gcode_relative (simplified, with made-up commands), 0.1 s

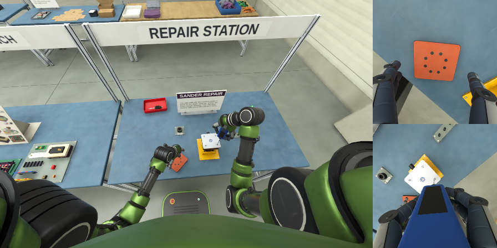R 423 -225 294, -1 -1 -100, -60 -80 1, 35, tips 0 -27 144, 12 25 146, -12 25 146. L 378 45 74, 0 0 -100, 72 -70 0, 126, tips 0 75 146, 12 -74 147, -12 -74 147. Base. Head -4 58. Camera 101 -5 944, 53 -4 -85, -7 -100 0

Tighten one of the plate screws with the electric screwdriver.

T1 G91 G1 X0.0 Y0.0 Z0.0 A0.0 B0.0 C0.0 S20.0
